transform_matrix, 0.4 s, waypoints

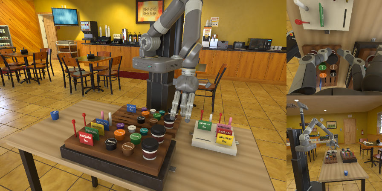R 344 460 129, 8 4 -100, 94 34 9, 15, tips 0 -20 175, 30 125 157, 0 18 178, -30 124 157. Base. Camera 1004 790 478, -69 -62 -36, -67 74 1
matrix: -0.343 0.936 0.081 0.344 0.939 0.341 0.040 0.460 0.010 0.090 -0.996 0.129; gripper: 0.015; thumb: 0.000 -0.020 0.175; index: 0.030 0.125 0.157; middle: 0.000 0.018 0.178; ring: -0.030 0.124 0.157
base: 0.000 0.000 0.000

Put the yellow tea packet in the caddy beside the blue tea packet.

matrix: -0.343 0.935 0.090 0.327 0.939 0.341 0.041 0.616 0.007 0.099 -0.995 0.109; ring: -0.030 0.124 0.158
